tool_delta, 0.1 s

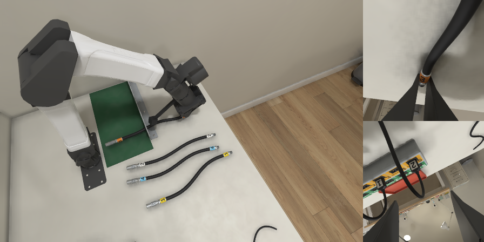R 124 494 -261, 72 60 36, -26 -25 93, 75. L 3 588 361, 37 91 17, -38 -2 92, 12. Camera 603, -2 87 49, 100 2 0

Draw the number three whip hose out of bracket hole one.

L481499501500498500490
